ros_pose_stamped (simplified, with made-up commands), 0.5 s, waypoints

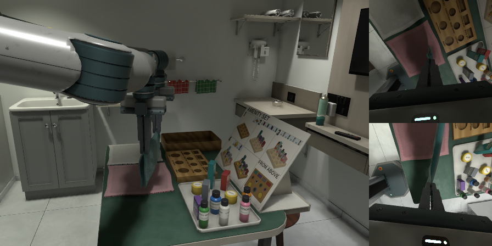R 588 135 210, 1 0 -100, 95 -30 0, 4. L 649 325 211, 0 0 -100, 95 -30 0, 4. Base. Camera 529 -648 525, 22 93 -28, 97 -22 2
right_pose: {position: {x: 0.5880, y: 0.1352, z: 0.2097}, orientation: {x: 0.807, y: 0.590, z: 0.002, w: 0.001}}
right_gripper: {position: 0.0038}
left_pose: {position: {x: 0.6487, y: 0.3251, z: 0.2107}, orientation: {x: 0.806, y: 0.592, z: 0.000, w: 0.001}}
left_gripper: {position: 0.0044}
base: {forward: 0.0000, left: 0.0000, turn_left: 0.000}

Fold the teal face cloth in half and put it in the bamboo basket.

right_pose: {position: {x: 0.5884, y: 0.1354, z: 0.2095}, orientation: {x: 0.808, y: 0.589, z: 0.001, w: 0.002}}
right_gripper: {position: 0.0000}
left_pose: {position: {x: 0.6490, y: 0.3256, z: 0.2105}, orientation: {x: 0.807, y: 0.591, z: 0.000, w: 0.001}}
left_gripper: {position: 0.0020}
base: {forward: 0.0020, left: 0.0869, turn_left: 0.000}
